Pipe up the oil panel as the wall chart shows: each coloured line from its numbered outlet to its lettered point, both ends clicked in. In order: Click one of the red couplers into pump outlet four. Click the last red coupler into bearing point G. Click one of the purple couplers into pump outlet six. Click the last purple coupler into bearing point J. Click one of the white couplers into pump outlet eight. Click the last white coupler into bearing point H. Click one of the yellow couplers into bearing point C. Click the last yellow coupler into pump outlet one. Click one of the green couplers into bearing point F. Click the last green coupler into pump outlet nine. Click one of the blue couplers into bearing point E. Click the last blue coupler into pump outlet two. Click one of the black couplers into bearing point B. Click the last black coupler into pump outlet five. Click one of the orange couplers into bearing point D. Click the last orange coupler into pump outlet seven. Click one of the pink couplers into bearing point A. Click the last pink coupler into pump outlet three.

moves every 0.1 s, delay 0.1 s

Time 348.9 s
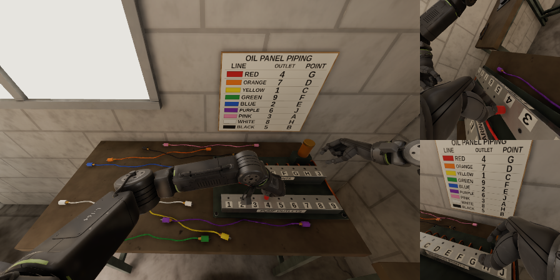C542 R598599338440580507507497600016t513519605i513559605m505537563r492534556l482533550e623586240 L550626318507596527402501521000t513465603i514457605m505463555r492466550l482467545e452593303 E500542

L497507503m500500501r500499500l500499501
Lr500499501
Lm500500502l500500501
Lr500500501
Ll500501501
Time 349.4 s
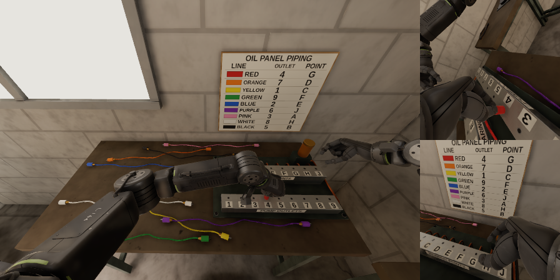C542 R598599338440580507507497600016t513519605i513559605m505537563r492534556l482533550e623586240 L551626318507596527402501521000t513465604i514456605m505463557r492465551l482467546e453593303 E500542

hold
hold
L498507500
L499507499
L499508498
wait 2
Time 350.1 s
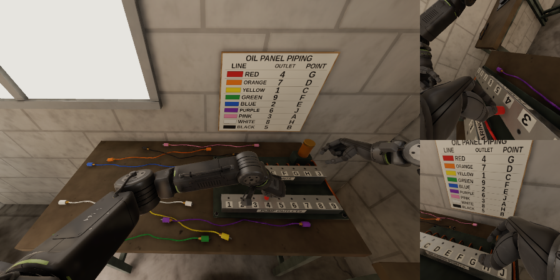C542 R598599338440580507507497600016t513519605i513559605m505537563r492534556l482533550e623586240 L551626317507596527402501521000t513465604i514456605m505463557r492465551l482467546e453593303 E500542

hold
hold
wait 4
L499507500
L500507499
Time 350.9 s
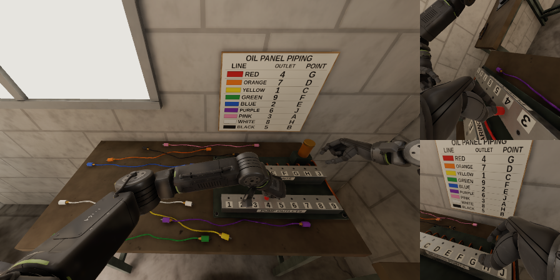C542 R598599338440580507507497600016t513519605i513559605m505537563r492534556l482533550e623586240 L551626317506596527402501521000t512465604i514456605m505463557r492465551l482467546e453594303 E500542

hold
hold
hold
hold
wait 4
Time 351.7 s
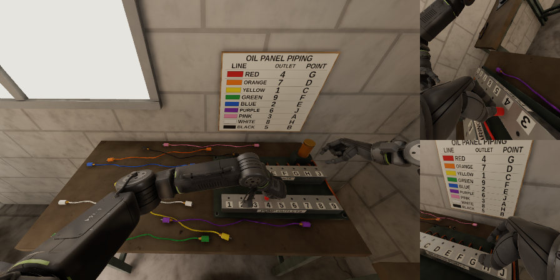C542 R598599338440580507507497600016t513519605i513559605m505537563r492534556l482533550e623586240 L551626316506596528402500521000t511466604i514457605m505463557r492465551l482467546e454594302 E500542

hold
L499503500
L500500499
L500498499
L500497499
L500497498
Lt501494498i501507498l501499499
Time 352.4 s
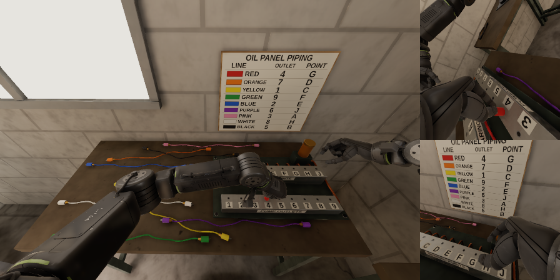C542 R598599337440580507507497600016t513519605i513559605m505537563r492534556l482533550e623586239 L551626316506596527402500521000t512466604i514458605m505463557r492465551l482467546e453593302 E500542

Lt501493497i501508497m500500499r500500499
L499499499t501491497i502510496m500500498r500499498l500499498
Lt501490496i502511495m500500498
Li502511495m500500498r500499498l500500498
Lt501493498i501507497m500500498r500499498l500499498
